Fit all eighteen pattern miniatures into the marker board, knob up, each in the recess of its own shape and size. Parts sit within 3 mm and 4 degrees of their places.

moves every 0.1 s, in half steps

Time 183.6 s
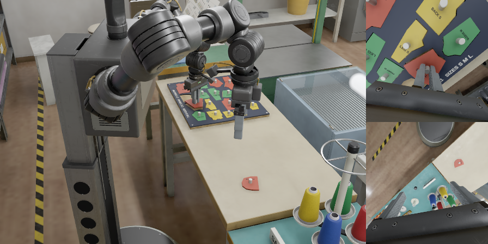C532 R538651487500600500523500597110e489576448 L513748689500600500428500430012e479644726

hold
hold
hold
L500508500
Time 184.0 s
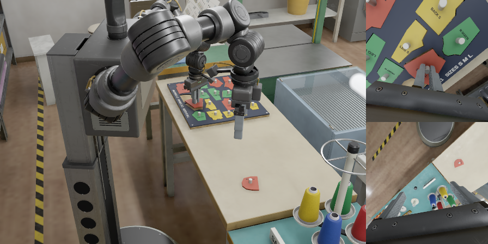C532 R538651487500600500523500597110e489576448 L513748689500600500428500431012e479644726

L500514500
L500514500
L500512500
L500512500
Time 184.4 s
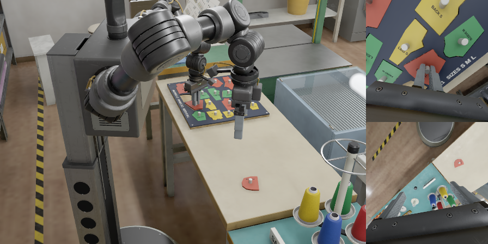C532 R538651487500600500523500597110e489576448 L513751689500600500428500431012e481645726

L500510500
hold
hold
hold
L500502500500500500520
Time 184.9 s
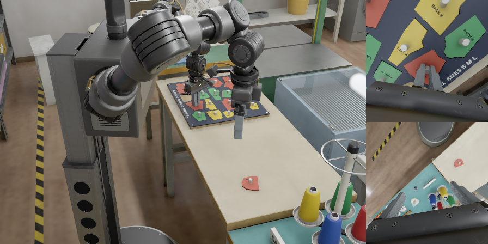C532 R538651487500600500523500597110e489576448 L514752689500600500428500431012e481645726

hold
hold
hold
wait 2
L499496501
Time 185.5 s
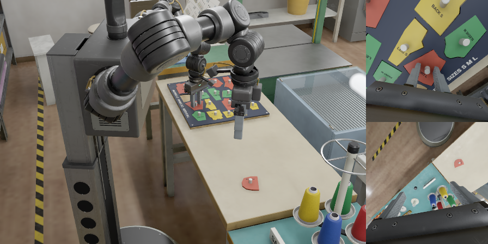C532 R538651487500600500523500597110e489576448 L514752689500600500428500431032e481645726

L499486501
L505474491
L516462471
L534464447
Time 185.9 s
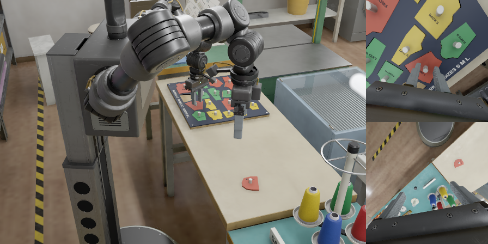C532 R538651487500600500523500597110e489576448 L515746685500600500428500431032e481644726

L549476423
L559490407
L559498398
L557500397
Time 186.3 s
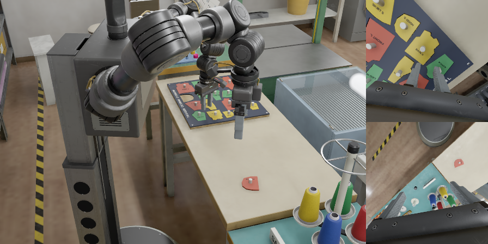C532 R538651487500600500523500597110e489576448 L525745670500600500428500431032e503645718

L553498396
L552498394
L550500393
L549500394
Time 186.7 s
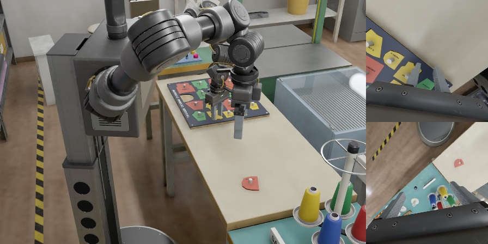C532 R538651487500600500523500597110e489576448 L537744646500600500428500431032e526646701

L545500393
L542500393
L540500392
L539498390
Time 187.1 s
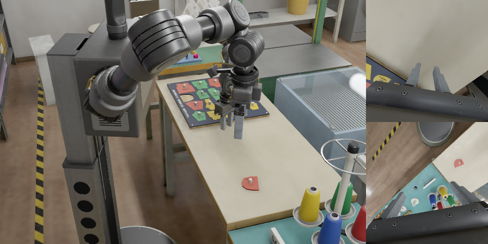C532 R538651487500600500522500597110e489576448 L544745628500600500428500431032e541648681

L536498390e552502391
L533500390e545500390
L532500389
L530498388
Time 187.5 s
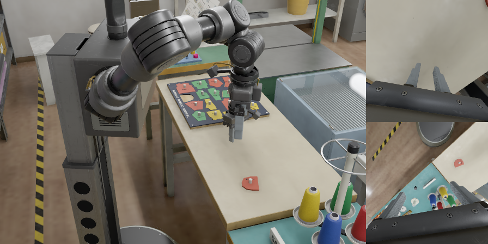C532 R538651487500600500523500597110e489576448 L552745603500600500428500431032e550649660

L526498386
L523500386
L522500385
L519500385
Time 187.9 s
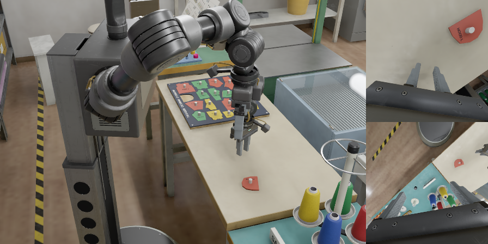C532 R538651487500600500523500597110e489576448 L557744580500600500428500431032e554650637

L516500385
L513500391
L511502397
L508508411
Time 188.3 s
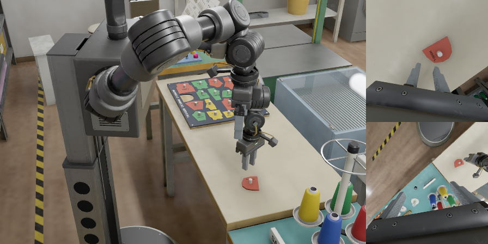C532 R538651487500600500523500597110e489576448 L559745558500600500428500431032e552651615

L506516431
L503518453
L502518474
L501514490
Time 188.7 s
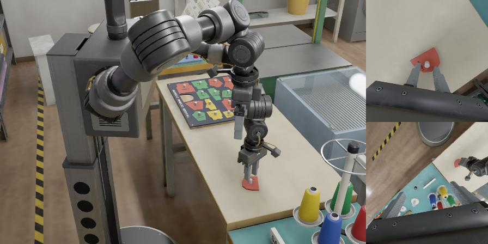C532 R538651486500600500523500597110e489576448 L560748550500600500428500431032e548654604

hold
hold
hold
L500510500
L500522500
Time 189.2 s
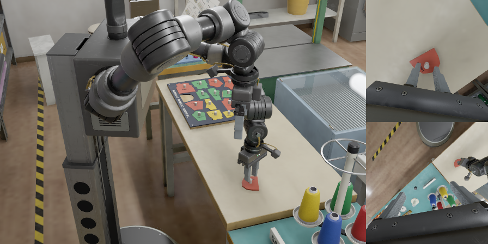C532 R538651487500600500523500597110e489576448 L560749550500600500428500431032e548655603

L500528500
L500524500
L500516500
L500508500500500500468
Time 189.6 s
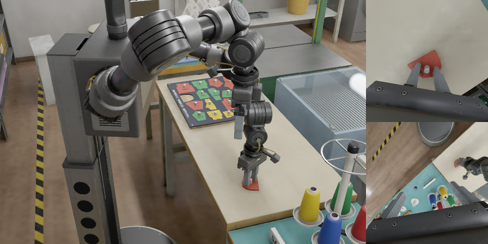C532 R538651487500600500523500597110e489576448 L560754549500600500428500431032e547658602

L500504500
hold
hold
hold
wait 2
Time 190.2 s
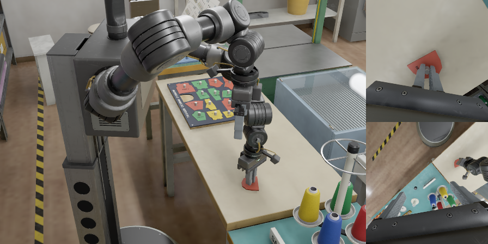C532 R538651487500600500523500597110e489576448 L560755549500600500428500431012e547658602

L500492503
L500478503500498500500
L499458510500492500500
L498444523500486500500
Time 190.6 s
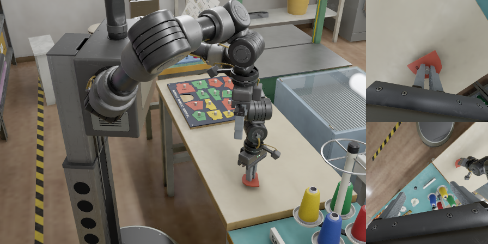C532 R538651486500600500523500597110e489576448 L560749551500600500430500428012e548656604

L494450544500476500500e521464553
L493462562500466500500e521466570
L490482574501458501500e518474570
L489494575501458501500e514488569
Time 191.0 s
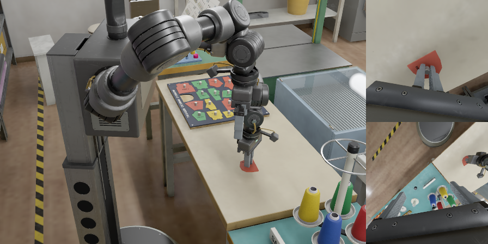C532 R538651487500600500522500597110e489576448 L559743563500600500449500414012e552650616

L487500574501458501500e510500571
L487498571500458500500e507496573
L487500571500456500500e506486566
L486500572500458500500e503488569
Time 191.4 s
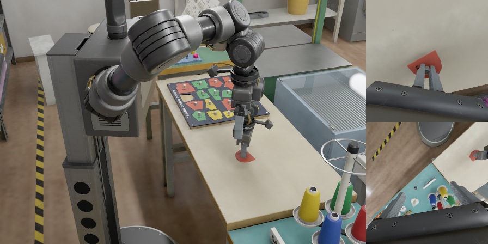C532 R538651487500600500523500597110e489575448 L556743577501600500477500403012e554648630

L486500572499458501500e500498569
L484500571499458501500
L484500571501458501500
L483500570501458501500
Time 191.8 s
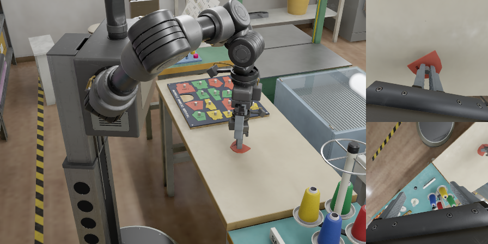C532 R538651487500600500523500597110e489576448 L554743590500600500502500400012e553648645

L483500570500458500500
L483500570500458500500
L483500570500458500500
L482500568501458501500
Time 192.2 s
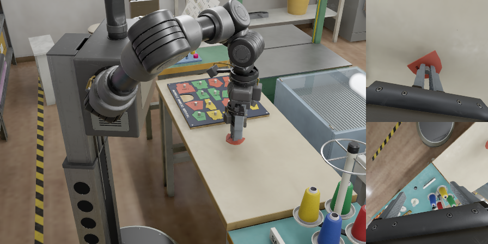C532 R538651487500600500523500597110e489576448 L550743604500600500531500405012e550649659

L480500570501458501500
L479500568500458500500
L477500570500458500500e472498567
L477500570500458500500e469496567
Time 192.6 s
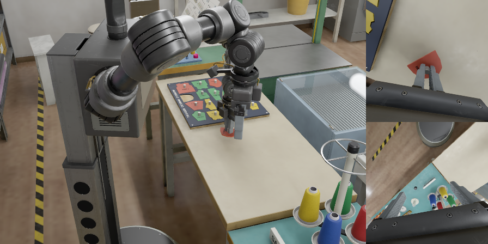C532 R538651487500600500523500597110e489576448 L546743619500600500560500420012e545650673

L479498568500458500500e466494567
L477500567501458501500e465496566
L477500567501458501500
L476500568500458500500
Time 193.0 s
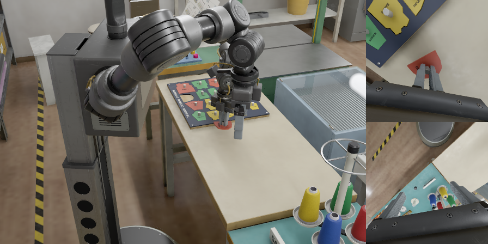C532 R538651487500600500523500597110e489575448 L541743633500600500581500441012e538649686

L474500567500458500500
L474500567500458500500
L474500567500458500500
L474498567500458500500
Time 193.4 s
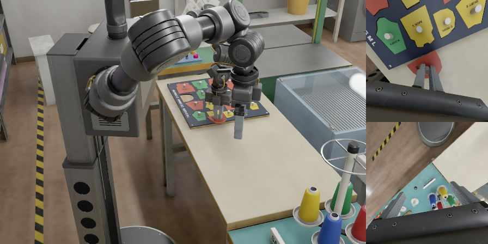C532 R538651487500600500523500597110e489575448 L536743646500600500594500467012e527649699

L473498566501458501500
L470500566501458501500
L470500566500458500500
L470500566500458500500
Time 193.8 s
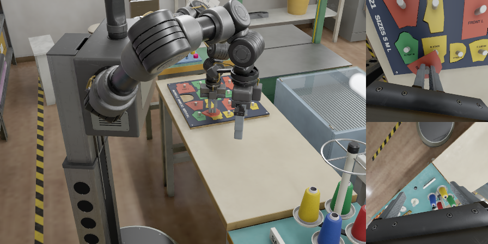C532 R538651487500600500523500597110e489575448 L531743658500600500600500492012e515648710

L470500566500458500500
L469500564500458500500
L469500564501458499500
L467500563501458499500
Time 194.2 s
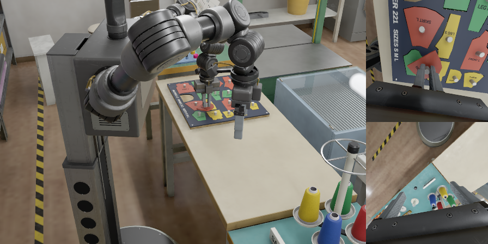C532 R538651487500600500523500597110e489575448 L524743672500600500597500525012e500647719

L466500564500458500500
L466498564500458500500
L466498564501458501500
L466500564501458501500
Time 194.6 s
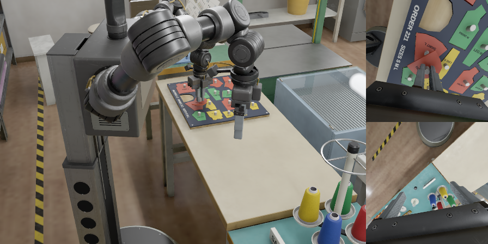C532 R538651487500600500523500597110e489575448 L518743685500600500586500552012e485645725

L464500563500458500500
L464500563500458500500
L462500563500458500500
L463500562500458500500
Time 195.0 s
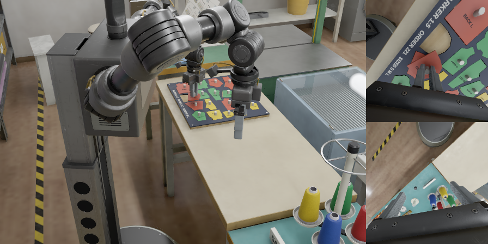C532 R538651487500600500523500597110e489575448 L510743697500600500567500574012e470643728

L466502556500462500500
L470506549500468500500e446494501
L475514540500474500500e460500501
L481520531501478499500
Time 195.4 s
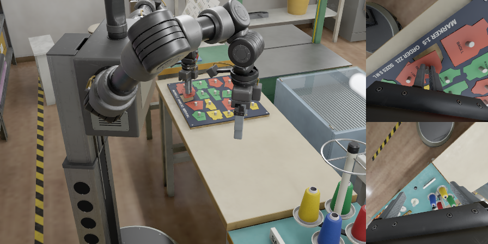C532 R538651487500600500522500597110e489576448 L505744706500600500551500586012e459641728

L488520519501486499500
L493518510
L497512503500498500500
hold
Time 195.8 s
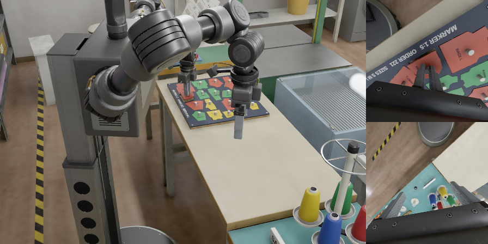C532 R538651487500600500523500597110e489575448 L503748709500600500546500589012e458641728

hold
L500500500
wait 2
L500506500
L500512500
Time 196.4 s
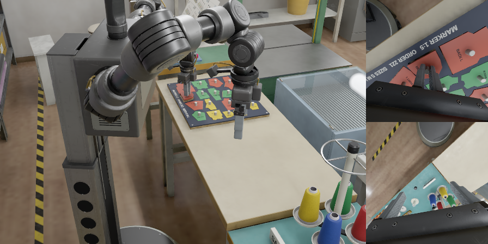C532 R538651487500600500523500597110e489575448 L503749709500600500545500589012e459641728

L499514501
L500512500
L499512499
L500510497
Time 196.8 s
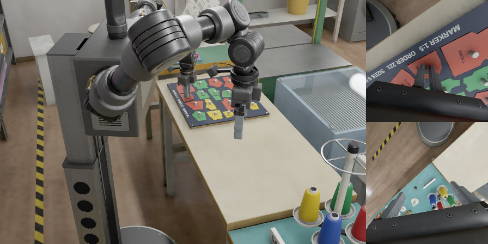C532 R538651487500600500523500597110e489575448 L503752709500600500545500589012e460642728

L500506500
hold
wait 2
L500502500500500500521
hold
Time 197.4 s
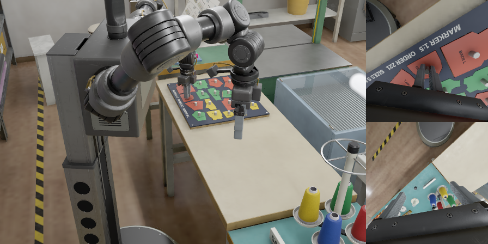C532 R538651487500600500523500597110e489575448 L503752709500600500545500589012e461642728

hold
hold
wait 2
L500496500
L500486500
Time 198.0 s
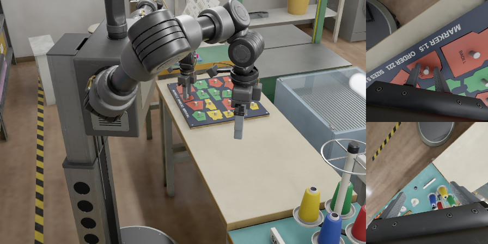C532 R538651487500600500523500597110e489575448 L503752709500600500545500589033e461642728

L500466500
L500444497
L510428484
L521418464
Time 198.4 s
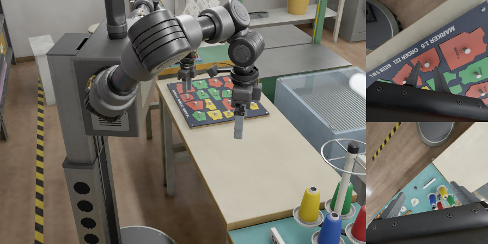C532 R538651487500600500522500597110e489575448 L504742708501600500545500589033e456640728

L533428440
L547454420
L555480406
L559494401
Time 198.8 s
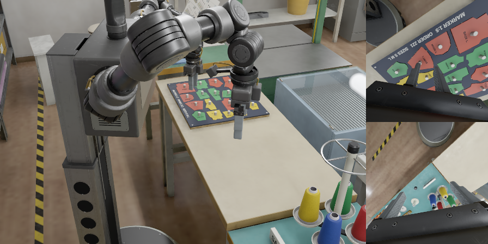C532 R538651487500600500523500597110e489575448 L512732693501600500545500589033e468641728

L557498400
L557498400
L549500409e619510462
L542500424e601500461
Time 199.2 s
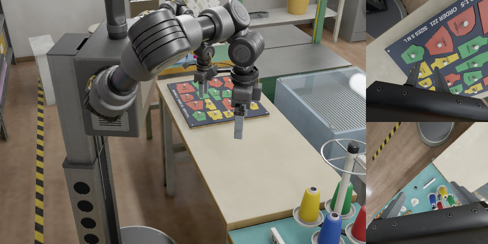C532 R538651487500600500523500597110e489575448 L523732674500600500545500589033e493644722

L531500444e576492467
L521500464e549494475
L511500480e527494487
hold
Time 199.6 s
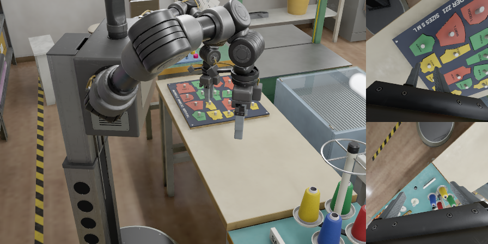C532 R538651487500600500523500597110e489575448 L528732666500600500545500589033e504643717

hold
hold
hold
hold
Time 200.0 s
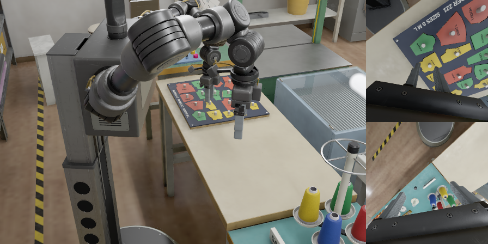C532 R538651487500600500523500597110e489575448 L528732665500600500545500589033e505643717

hold
hold
hold
hold
